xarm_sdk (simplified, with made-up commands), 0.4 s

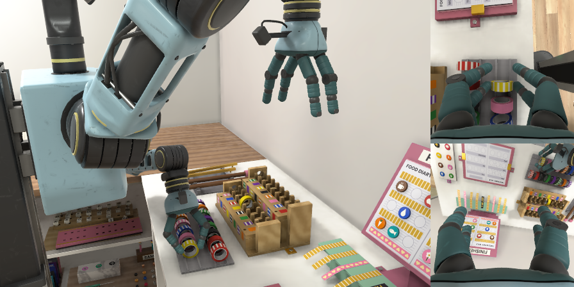R 392 -268 416, 0 0 -100, 0 100 0, 112, tips 19 -66 131, 19 66 131, -19 66 131, -19 -66 131. L 255 -61 46, -4 -51 -86, -97 23 -9, 31, tips 19 24 130, 19 -24 130, -19 -27 131, -19 27 131. Base. Camera -15 -735 532, 44 85 -30, 88 -47 -3
right.set_servo_cartesian([392.3, -267.7, 416.0, 179.8, 0.0, 179.9])
right.set_gripper_position(850)
right.move_thumb(18.6, -65.8, 131.2)
right.move_index(18.6, 65.7, 131.2)
right.move_middle(-18.6, 65.7, 131.2)
right.move_ring(-18.6, -65.7, 131.2)
left.set_servo_cartesian([255.3, -61.0, 45.9, -174.2, -30.0, -106.0])
left.set_gripper_position(239)
left.move_thumb(18.6, 23.9, 130.4)
left.move_index(18.6, -23.7, 130.4)
left.move_middle(-18.6, -27.3, 131.1)
left.move_ring(-18.6, 26.9, 130.8)
base.move(0.0, 0.0, 0.0)

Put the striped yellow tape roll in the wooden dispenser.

right.set_servo_cartesian([392.3, -267.8, 416.1, 179.9, 0.0, 179.9])
left.set_servo_cartesian([255.7, -60.3, 63.6, -174.3, -30.0, -105.9])
left.set_gripper_position(227)
left.move_thumb(18.6, 23.8, 130.1)
left.move_index(18.6, -22.4, 130.2)
left.move_middle(-18.6, -21.8, 130.3)
left.move_ring(-18.6, 22.3, 130.1)
